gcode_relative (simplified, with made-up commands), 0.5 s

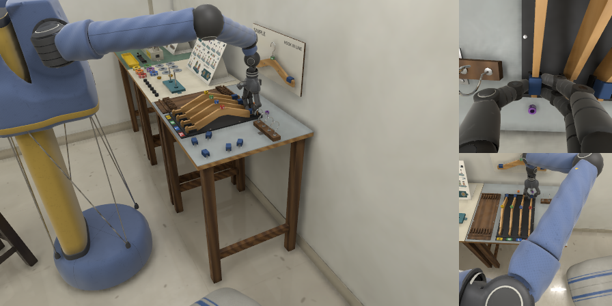R 890 -212 867, 1 1 -100, -4 100 1, 18, tips 0 -22 176, 15 19 177, -15 19 177. Base. Camera 153 -1671 1651, 32 78 -54, 92 -40 -4

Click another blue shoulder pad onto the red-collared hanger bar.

G91 G1 X1.2 Y-0.8 Z5.1 A0.0 B0.0 C0.0 S3.0
